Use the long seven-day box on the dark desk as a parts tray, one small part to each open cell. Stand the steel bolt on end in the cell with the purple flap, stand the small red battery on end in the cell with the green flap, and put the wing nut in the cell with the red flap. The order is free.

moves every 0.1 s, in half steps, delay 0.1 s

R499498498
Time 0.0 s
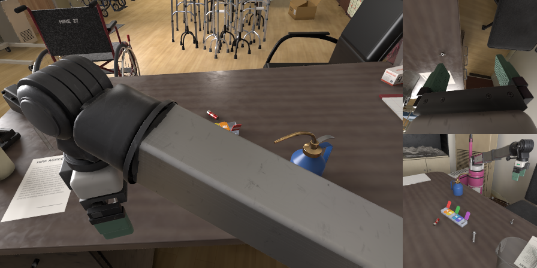C541 R465580304500600500523500403094e487540295

R505498502
R514500506499498503500
R532500515498498505500
R551502526499496507495
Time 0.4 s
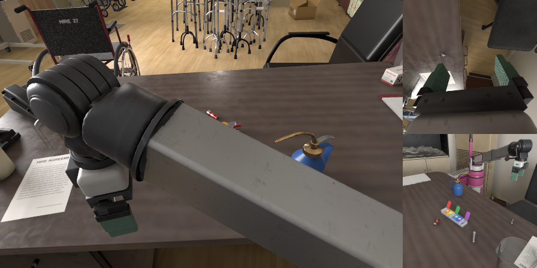C541 R467581305498600499524500403094e489540296

R569504535499496507500
R582504542497494508494
R589504547497494508500
R591504548499496507500
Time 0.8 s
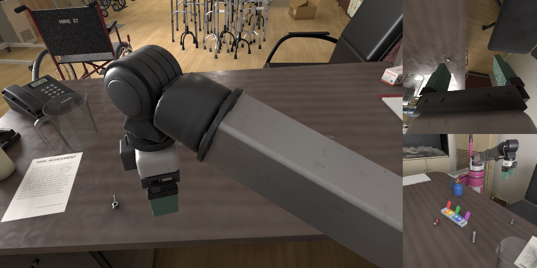C541 R483582314493600498527500404088e505542303

R593504547499496507500
R594506549499496507497
R594506549498496505500
R594506549498496505500
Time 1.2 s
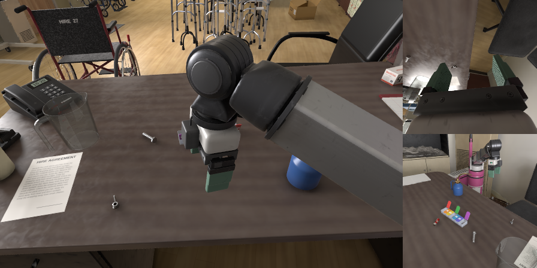C541 R503583324487599496530500405085e526544312

R594506549498496505500
R594508549498498505500
R594508549498498505500
R594508549498496505496
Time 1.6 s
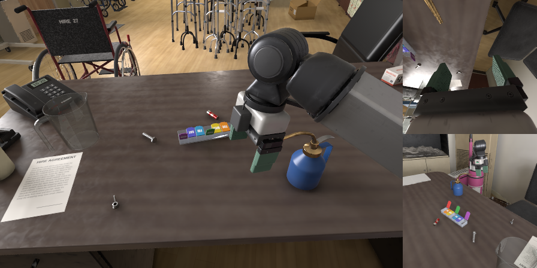C541 R523585335483598494532500405085e547546322

R594510549498496505500
R593512547498496505500
R593512547498496505500
R593514547499496507500
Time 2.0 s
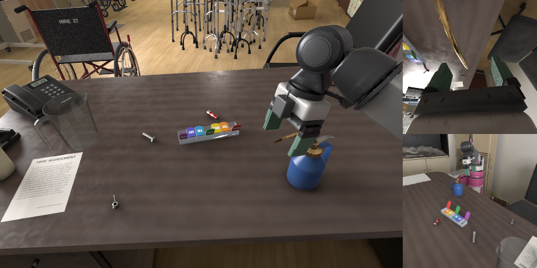C541 R543588346479597492535500406081e567549332

R591520546499496507500
R588526545497496508500
R576530540497494508500
R564532533497494508500
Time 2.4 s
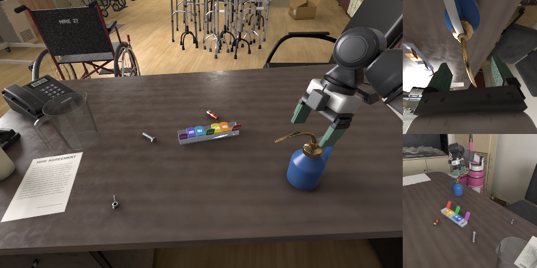C541 R562593356473596489538500408081e587554342

R545528522496496506500
R527520513498496505500
R512512505499498503500
hold
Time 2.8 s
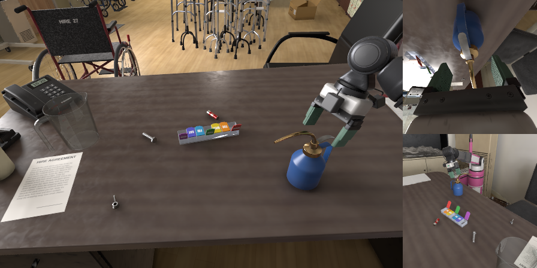C541 R571599361469594486542500409081e598561348

hold
hold
R501496497
hold
hold
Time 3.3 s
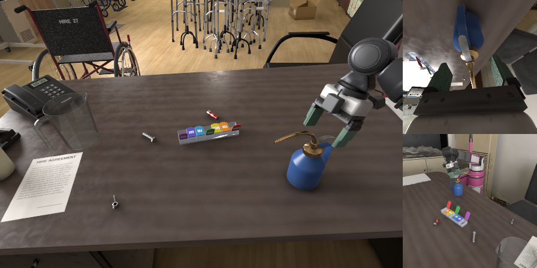C541 R571600361469594486541500409081e599561348

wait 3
R498494496
hold
hold
R499498498500500500495
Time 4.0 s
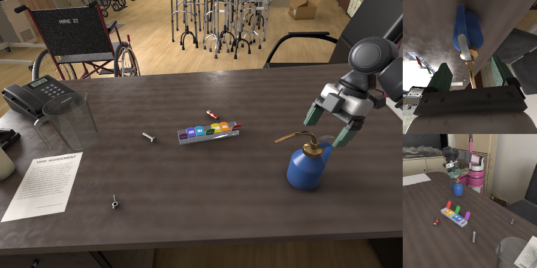C541 R571599361469594486541500409081e599561348

R496506497
R494514496500500500486
R490526494
R487536493500500500492
R487540493
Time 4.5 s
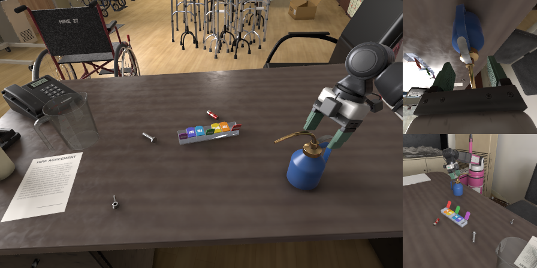C541 R570603361469594486541500409067e598564347

R487534493500500500497
R491522496
R494512496
hold
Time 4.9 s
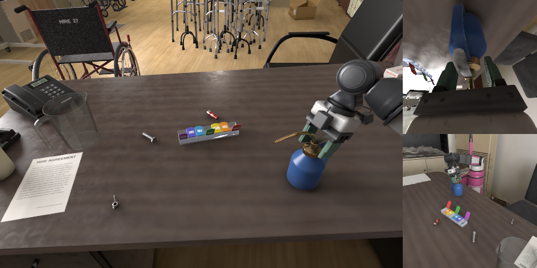C541 R567610360469594486541500409056e596571346

hold
R501496497500500500480
hold
hold
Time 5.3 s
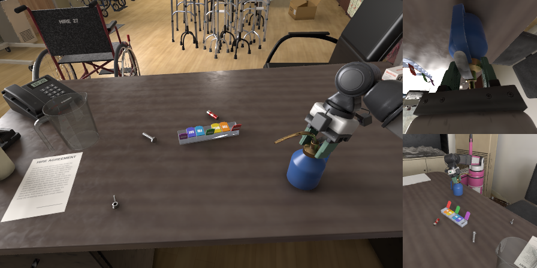C541 R567611360469594486541500409043e596571346

hold
hold
R499498498502500499504
hold
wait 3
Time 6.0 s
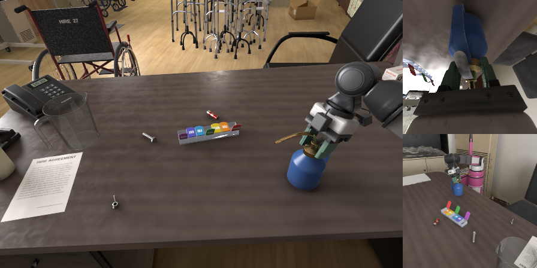C541 R567611359469594486541500409043e596571346

R500492500
R503488501500502500500
R508480507500504500500
R515476517500508500500
R526474534500516500500
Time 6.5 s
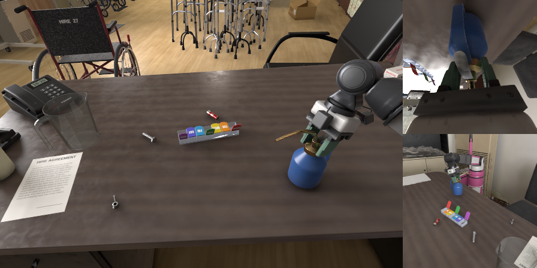C541 R568609360469594486540500408043e596570347

R539476550500524500500
R549482565500528500500
R557488572500532500500
R561492577502534499500
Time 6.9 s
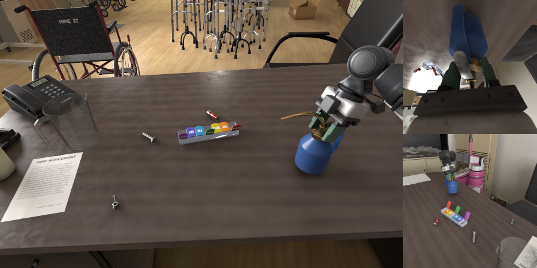C541 R576605371467594491526500403043e604566354

R562494578502536499500
R562496578500536500500
R562496578500536500500
R560498575502534499500
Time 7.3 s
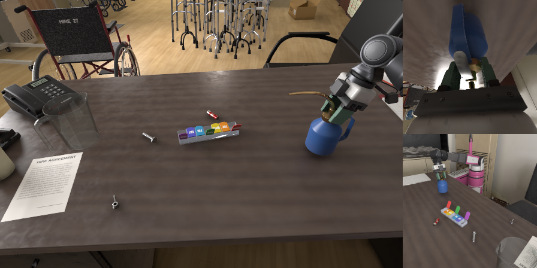C541 R589605388466594500500500400043e616566366

R558498574502532499500
R553502565500530500500
R544508556500526500500
R531512540502518499500
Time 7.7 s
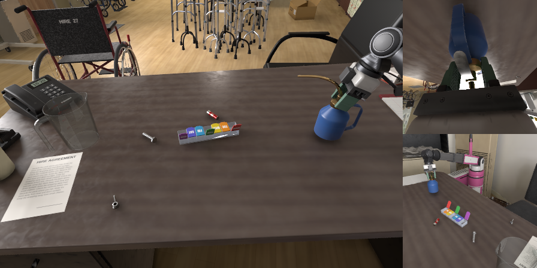C541 R601606404467594508476500403043e626566377

R522512527502512499500
R511508512500508500500
R504504503
hold
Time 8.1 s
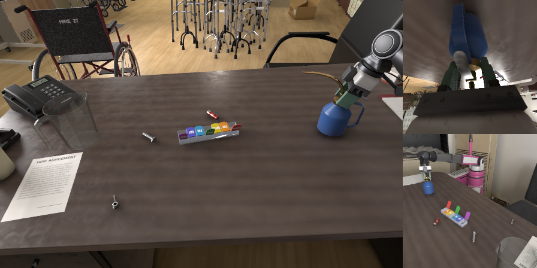C541 R606609411468594512466500406043e630569382

hold
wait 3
R499498498
R499500498
R499502498
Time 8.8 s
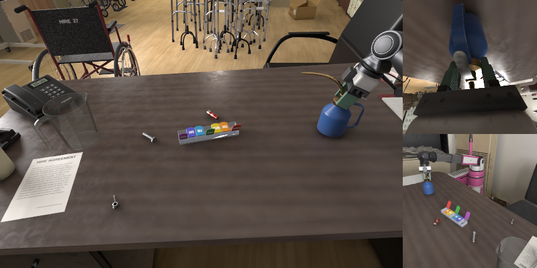C541 R606610411468594512466500406043e630570382

R499502498
R499502498
R498500496
R499496498
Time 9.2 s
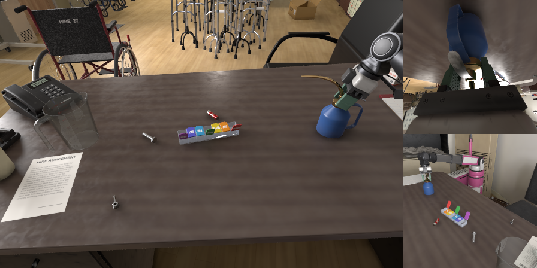C541 R606611411468594512465500406043e630571382

R499494498
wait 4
R499498498500500500533
hold
hold
hold
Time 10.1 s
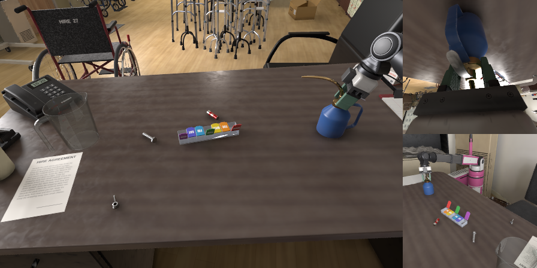C541 R606610411468594512465500406043e630570382

hold
hold
hold
hold
R502490495
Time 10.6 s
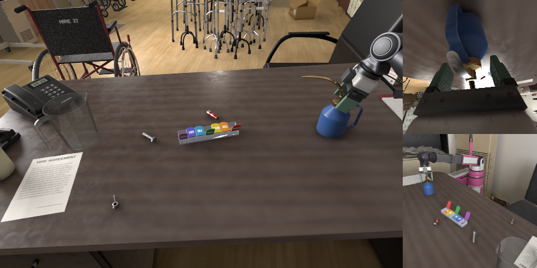C541 R606611411468594512465500406076e630571382

R506480495
R510464493
R512450494
R510434493502498499500
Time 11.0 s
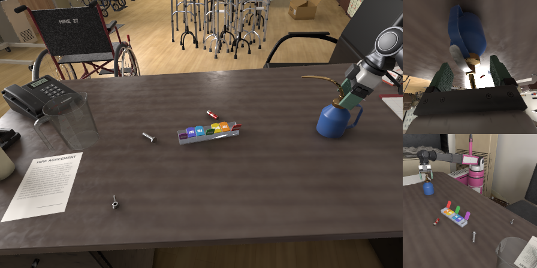C541 R608606410468594512466500406076e631567381

R505424493502494499500
R492418493500486500500
R473420496500476500500
R447430498500462500500
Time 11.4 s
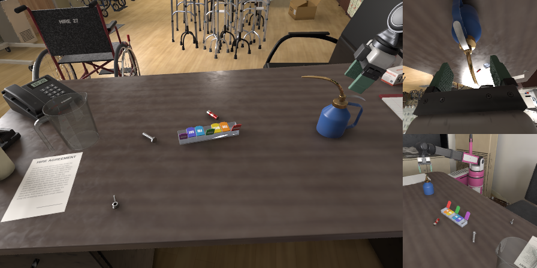C541 R608590409467594510472500404076e632554381

R427444497500454500500
R411462496500450500500
R402476496500450500500
R395488497499452498500
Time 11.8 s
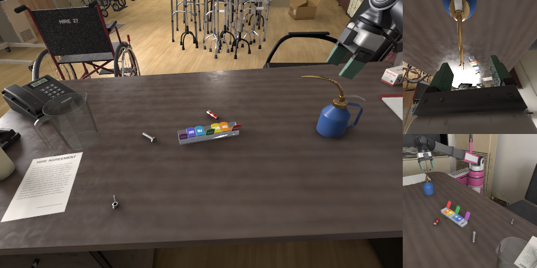C541 R592580409466594498506500400076e619544387

R394494498499456498500
R394502500500458500500
R394508498501460502500
R394514498500462500500
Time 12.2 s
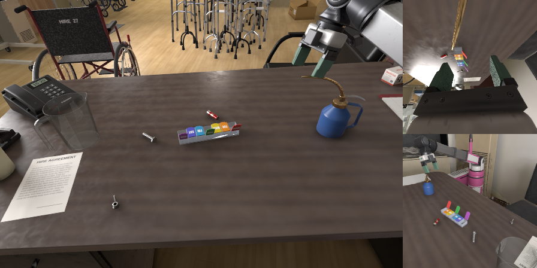C541 R569580409470594488538500407076e598542393

R394516500500462500496
R394520500500464500500
R394522500500466500496
R396524499500466500500
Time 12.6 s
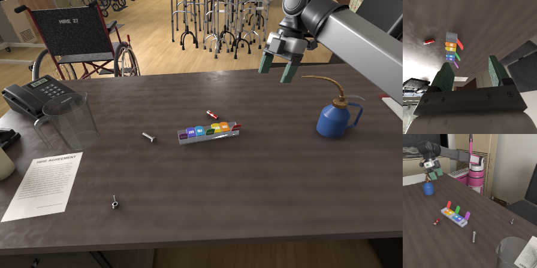C541 R547585409474595480562500421068e575546398

R397528500500466500497
R399530500500468500500
R402530500501468502497
R401530499501468502500
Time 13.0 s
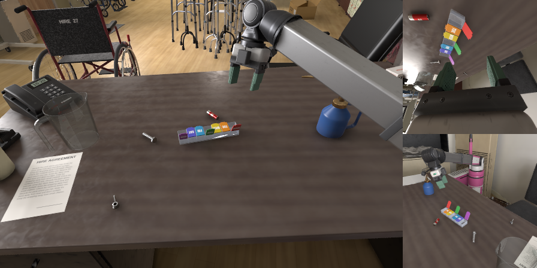C541 R525591409480595474579500439062e552551402

R402532500502468499496
R399534500502468499500
R400536501500466500496
R400538501502466499500
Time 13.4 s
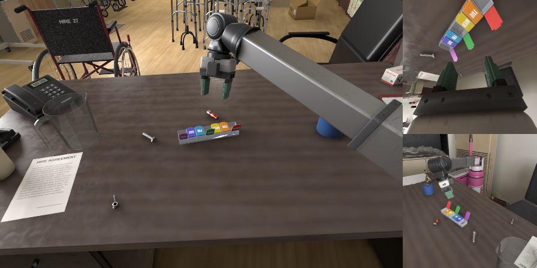C541 R504599409487595471592500460054e529558405

R400540501503466501496
R402542500504464500500
R403542502504462500496
R403542502504462500500
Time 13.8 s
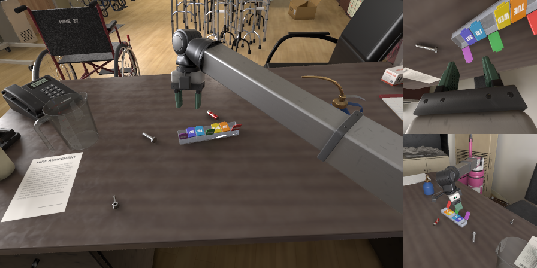C541 R483609410496595470599500485046e505566407

R404544501503460501496
R406546500502458499500
R409546501500454500500
R415548500498450501500
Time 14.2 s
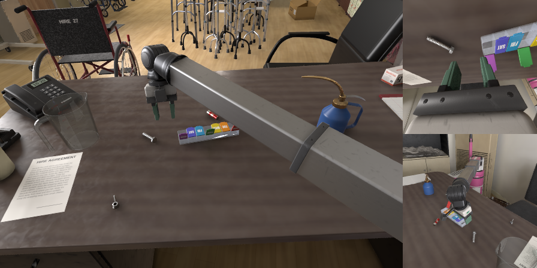C541 R462619411505596472599500516042e481575407

R423548503497448499500
R436540501497450499500
R452532502497454499500
R470522499500466500500
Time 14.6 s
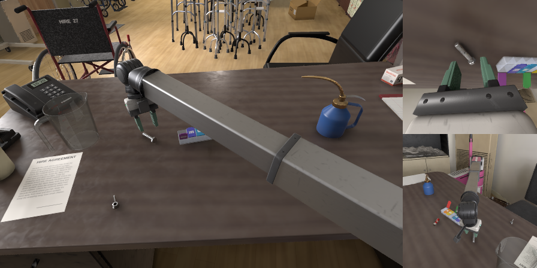C541 R447629412515595474586500551042e460584408

R481512498500478500500
R493502499
hold
hold
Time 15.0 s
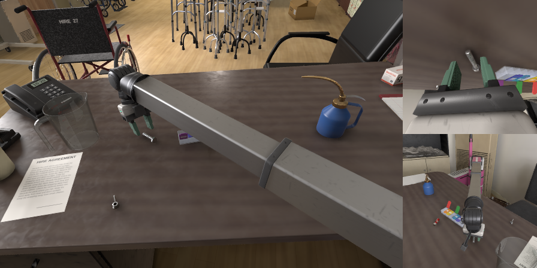C541 R443632411519595476578500562042e453588407

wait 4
R502496499
hold
R502496499
hold
hold
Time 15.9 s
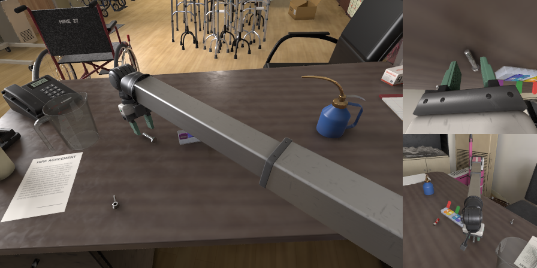C541 R444632412519595476578500562042e454588407

R500504500503498501494
R500510500503498501486
R500518500504498503500
R500524500504500503497
R500520500
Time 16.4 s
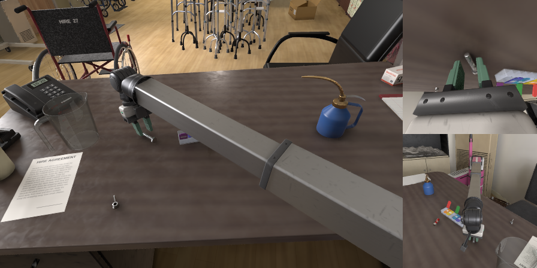C541 R444634412518596478578500563028e454590407

R500512500500500500500
hold
hold
R501498497500500500475
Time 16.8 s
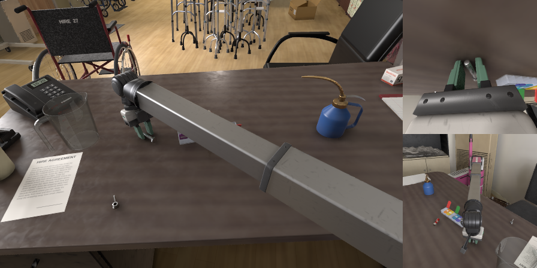C541 R444638412518596478578500563025e455593407

hold
hold
R500498500
hold
hold
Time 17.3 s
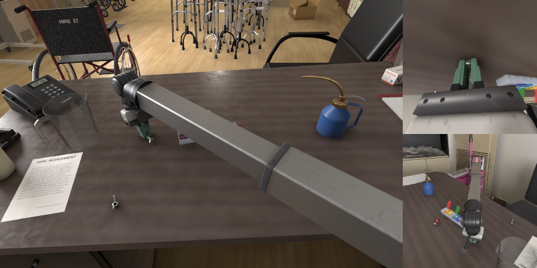C541 R444638412518596478578500563009e455593407

hold
R501494497
R501488497503502501500
R501482497507508505500
R504478498513516509500
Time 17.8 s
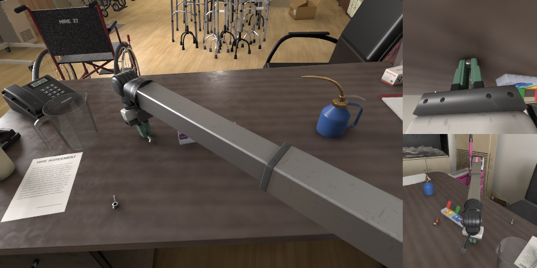C541 R444637412517596479579500562009e455592407

R508476498521526514500
R511476499529534517500
R517476498536540518500
R521478498539544516500
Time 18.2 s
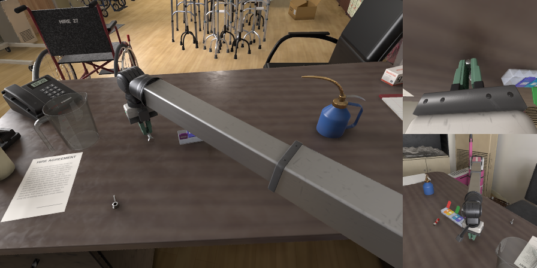C541 R446633412504600494590499544009e462587401

R529476499542544512500
R531474500543544510500
R535472498544544507500
R538470494544546502500
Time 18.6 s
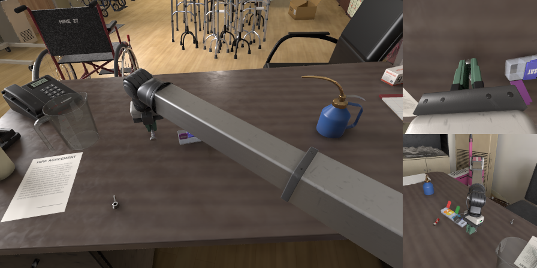C541 R452628413497597524599500513009e472584387

R539468494544546498500
R542470494545544495500
R545470495543544492500
R544472494541546488500
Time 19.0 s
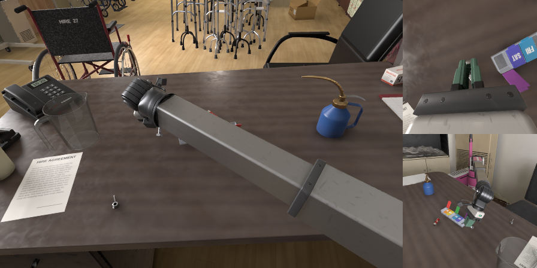C541 R461623412511584553598500479009e475584373

R541474493541546484500
R541478493540544482500
R540482491538544478500
R538486490537546475500
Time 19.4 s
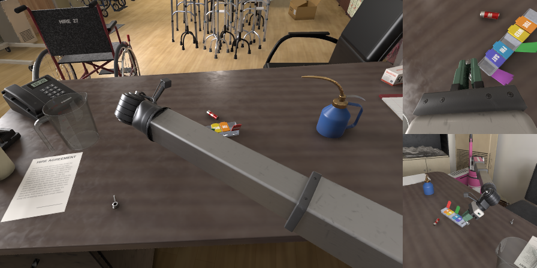C541 R470618411540563566586500448009e472589365

R530490489535546471500
R527494491529544469500
R522500491524540472500
R518500491519534475500
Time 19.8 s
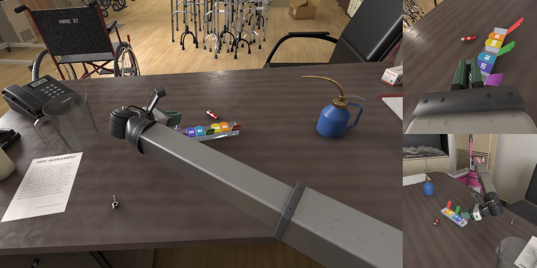C541 R476617409571537560565500424009e464599365

R510500493513524482500
R504502496507514487500
R504498498504506494500
hold
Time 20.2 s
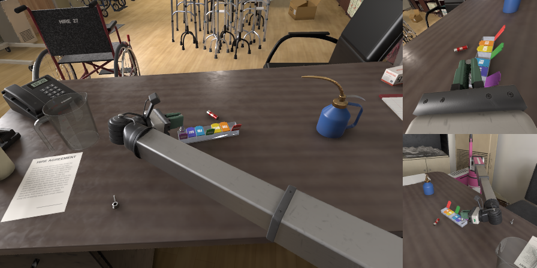C541 R478618408583522551552500415009e459607369

hold
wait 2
R499498498
R498500496
R498502496
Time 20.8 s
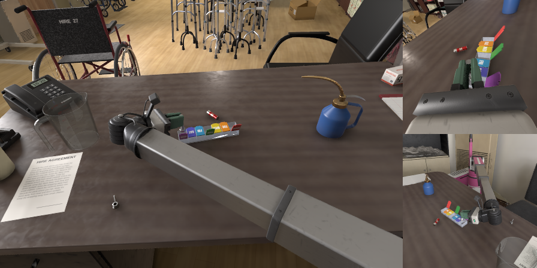C541 R478618408583522551552500415009e459608369

R499504498500502500500
R499506498
R499506498
R501506497
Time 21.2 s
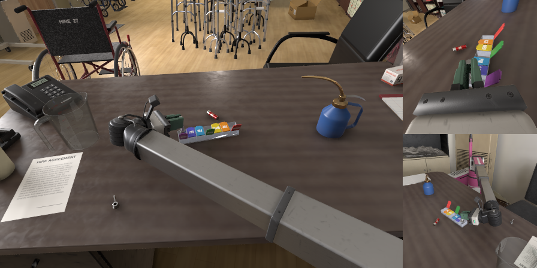C541 R478620408584522550551500414009e458609370

R501508497
R501508497
R499508498
R500508500
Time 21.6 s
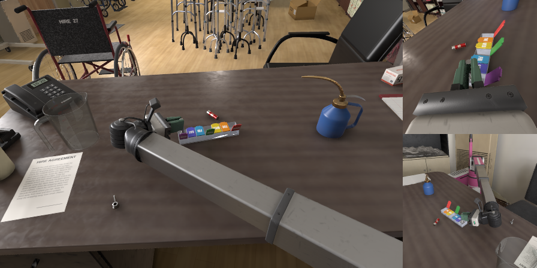C541 R478622408584522550551500414009e458611369

R500508500
R501508497
R501508497
R499506498
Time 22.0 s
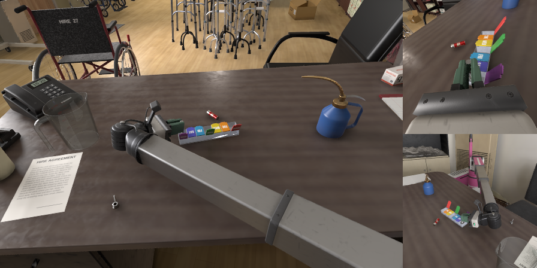C541 R478624408584522550551500414009e458614369

R499504498
R499502498
R501502497
R499502498
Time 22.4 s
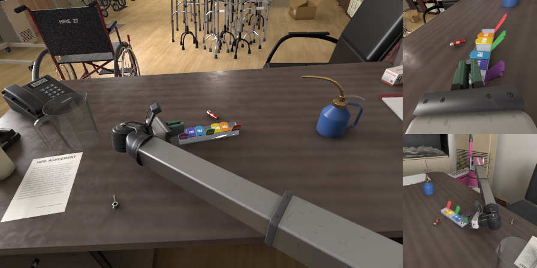C541 R478626408584522550551500414009e458615369

R499496498
hold
hold
hold
hold
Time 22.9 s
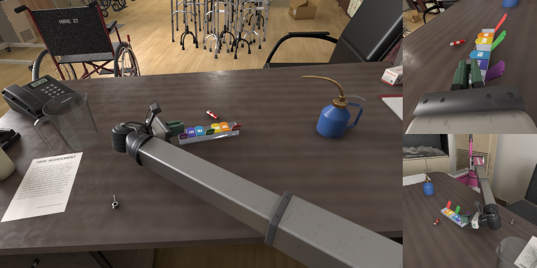C541 R478626408584522550551500414009e458615369

hold
R502496499500500500514
hold
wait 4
R499490498
